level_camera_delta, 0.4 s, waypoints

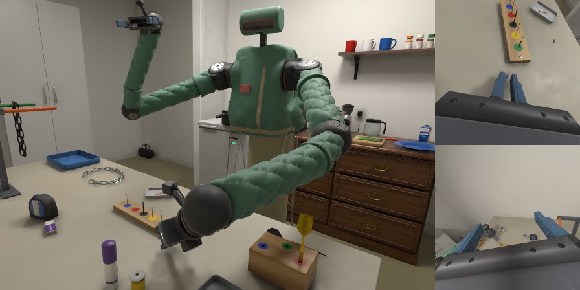R -315 -210 1027, -13 17 -98, -99 7 15, 110. L -102 364 532, -42 69 59, 81 0 58, 13. Camera 1210, 0 24 97, 100 -2 0

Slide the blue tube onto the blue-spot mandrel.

R500500500500500500500 L495511507500500500500
